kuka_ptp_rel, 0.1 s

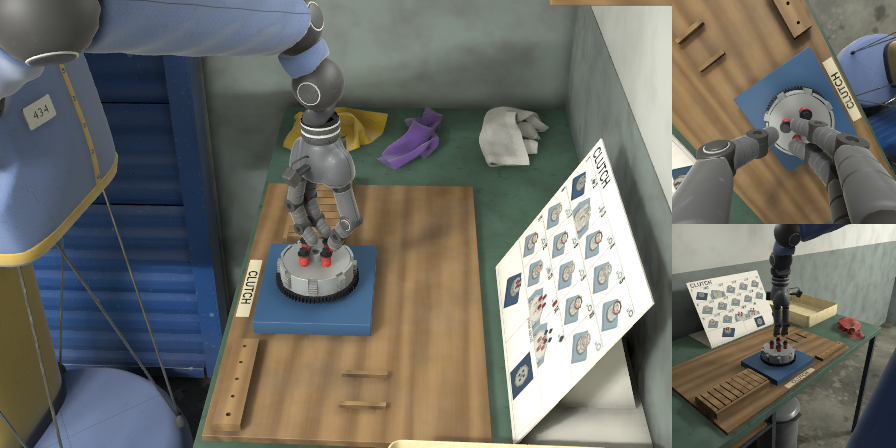R joints 128 29 -122 117 -65 23 19, 679 -117 948, 1 0 -100, -90 44 -1, 13, tips 0 -18 177, 15 17 178, -15 16 178. Torso joints 553. Base. Camera 1049 -1318 1805, -23 80 -56, 96 26 -3

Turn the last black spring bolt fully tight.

PTP_REL {A1 0.37, A2 -0.64, A3 -0.31, A4 0.16, A5 0.29, A6 0.55, A7 -10.62}
GRIP(12.8)
